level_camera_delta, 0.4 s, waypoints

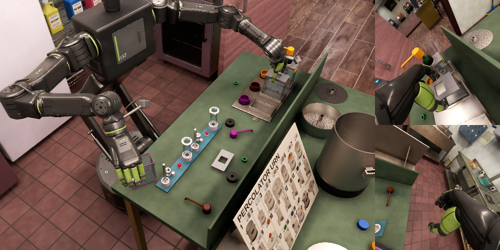R -162 801 567, 0 100 0, 47 -1 -88, 50, tips 15 14 124, 21 79 125, 4 80 125, -12 80 122, -27 82 109. L 406 934 1199, -1 100 2, -56 1 -83, 68, tips 15 -5 125, 24 -88 125, 6 -88 126, -10 -40 62, -22 -40 57. Base. Camera 1066, -1 73 69, 100 1 0

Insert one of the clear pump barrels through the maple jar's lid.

R500500500500500500501t500501500i500500500m500500500r500501500l500500500 L501494500t500500500i500500500m500500500r500500503l501501502 B500500500
